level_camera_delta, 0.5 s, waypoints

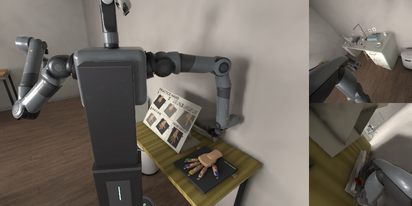R 420 693 970, 17 97 16, -52 -4 86, 12, tips 17 26 107, 26 66 108, 6 44 75, -13 40 67. L -663 276 1028, 0 100 0, 10 0 -99, 96, tips 17 13 122, 29 -106 123, 6 -107 125, -18 -107 121. Base. Camera 716, 0 42 91, 100 0 0

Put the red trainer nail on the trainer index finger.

R501500501500500500493t500505500i499496500m500500500r500500500 L501500500 B500500500
